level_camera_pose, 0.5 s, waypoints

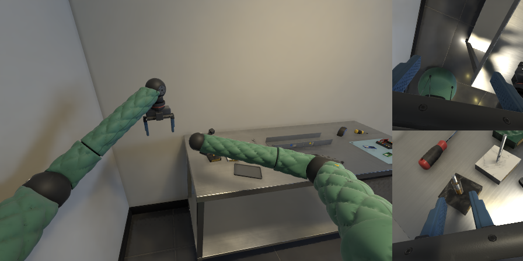R 86 561 797, 37 67 64, 87 0 -50, 36. L -174 389 710, 0 100 0, 95 0 31, 110. Camera 654, 0 48 88, 100 0 0
R521640449537567564587500450036 L456597428500600500595500531110

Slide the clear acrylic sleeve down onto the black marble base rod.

R514626437537567564586500450036
